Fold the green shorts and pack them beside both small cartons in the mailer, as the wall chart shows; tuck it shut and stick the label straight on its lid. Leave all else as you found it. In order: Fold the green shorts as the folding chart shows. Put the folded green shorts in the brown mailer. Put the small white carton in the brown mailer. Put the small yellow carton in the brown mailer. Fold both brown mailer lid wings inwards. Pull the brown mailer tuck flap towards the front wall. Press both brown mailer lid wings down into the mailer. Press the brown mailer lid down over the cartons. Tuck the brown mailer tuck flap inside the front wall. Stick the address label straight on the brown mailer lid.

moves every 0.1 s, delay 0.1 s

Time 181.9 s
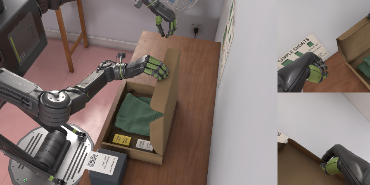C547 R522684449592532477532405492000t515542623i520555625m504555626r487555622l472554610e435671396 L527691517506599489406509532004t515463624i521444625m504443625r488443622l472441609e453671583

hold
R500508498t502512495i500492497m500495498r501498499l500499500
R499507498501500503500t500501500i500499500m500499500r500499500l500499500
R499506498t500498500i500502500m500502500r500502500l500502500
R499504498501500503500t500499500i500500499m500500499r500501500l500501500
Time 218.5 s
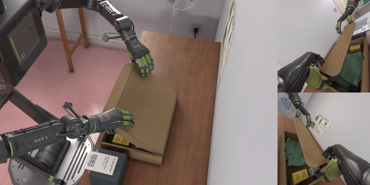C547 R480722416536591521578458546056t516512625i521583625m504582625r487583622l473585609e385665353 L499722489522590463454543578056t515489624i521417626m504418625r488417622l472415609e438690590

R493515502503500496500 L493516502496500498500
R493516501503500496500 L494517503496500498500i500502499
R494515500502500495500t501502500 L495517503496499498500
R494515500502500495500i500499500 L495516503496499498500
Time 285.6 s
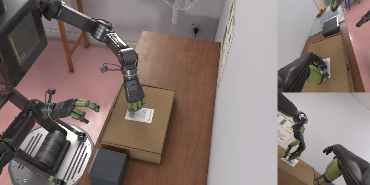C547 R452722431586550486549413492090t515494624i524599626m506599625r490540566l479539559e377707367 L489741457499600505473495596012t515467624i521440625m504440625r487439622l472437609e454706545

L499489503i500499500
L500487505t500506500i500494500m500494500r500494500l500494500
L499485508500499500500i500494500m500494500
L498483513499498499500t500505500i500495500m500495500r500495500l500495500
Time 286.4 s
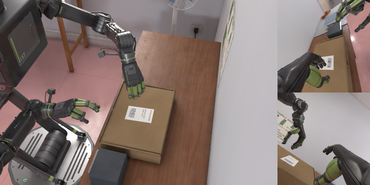C547 R452722431586550486549413492090t515494624i524599626m506599625r490540566l479539559e377707367 L488728468500600501467499594034t515477624i521429625m504428625r487428622l472426609e454703555

L497482534496493499500t501512500i500488500m500488500r500488500l500489500
L496485533497493499500t501504500i500496500m500496500r500496500l500496500
L496486533497493499500t500513500i500487500m500487500r500488500l500488498
L496488532497493499500t500504500i500496500m500496500r500497500l500497500
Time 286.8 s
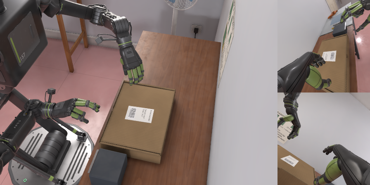C547 R452722431586550486549413492090t515494624i524599626m506599625r490540566l479539559e377707367 L487720483503600495457505590054t515487625i521418625m504418625r487418622l472416610e449701570

L496489531497493499500t500513500i500488500m500488500r500488500l500489497e484488532
L496490531498494499500t500506500i500495500m500495500r500495500l500496499
L496492529498494499500t500511500i500489500m500489500r500489500l500491496
L496493527498494498500i500494500m500494500l500495498
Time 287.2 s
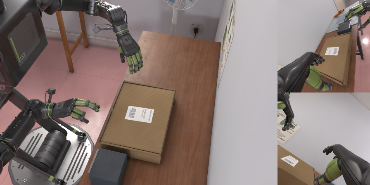C547 R452722431586550486549413492090t515494624i524599626m506599625r490540566l479539559e377707367 L486716496505599492448510585077t515499625i521407626m504407625r487407622l472406607e441696584

L496494525498495498500t500508500i500492500m500492500r500491499l500493497
L496495522499495499500t500506499i500494499m500493500r500493499l500495497
L497496519499495500500t500505499
L497497515499497500500
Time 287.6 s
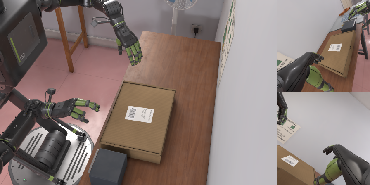C547 R452722431586550486549413492090t515494624i524599626m506599625r490540566l479539559e377707367 L485714508508599489441514579096t515510624i521396625m504396626r487396621l472400605e431689596

L498498508
hold
hold
hold
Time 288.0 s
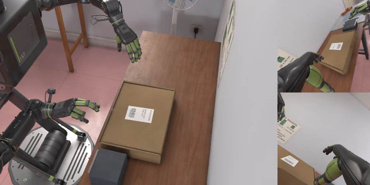C547 R452722431586550486549413492090t515494624i524599626m506599625r490540566l479539559e377707367 L484714510508599489440514579096t515511623i521396625m504396625r487395621l473400605e429687598

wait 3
L500500499
hold
L499499500
L499499500500499499500
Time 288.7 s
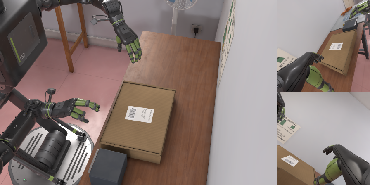C547 R452722431586550486549413492090t515494624i524599626m506599625r490540566l479539559e377707367 L484714510508599489440514579096t515511623i521396625m504396625r487395621l473400605e430687598

hold
L499499500500500500500
hold
hold
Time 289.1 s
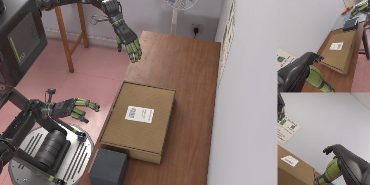C547 R452722431586550486549413492090t515494624i524599626m506599625r490540566l479539559e377707367 L484714510509599489440514578096t515511623i521396625m504396625r487395621l473400605e429687598

hold
hold
hold
hold
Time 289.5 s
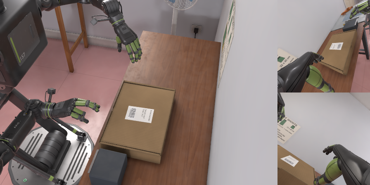C547 R452722431586550486549413492090t515494624i524599626m506599625r490540566l479539559e377707367 L484714510509599489440514578096t515511623i521396625m504396625r487395621l473400605e429687598

hold
hold
hold
hold
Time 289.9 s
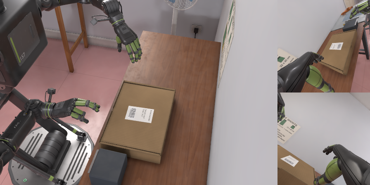C547 R452722431586550486549413492090t515494624i524599626m506599625r490540566l479539559e377707367 L484714510509599489440514578096t515511623i521396625m504396625r487395621l473400605e429687598

done
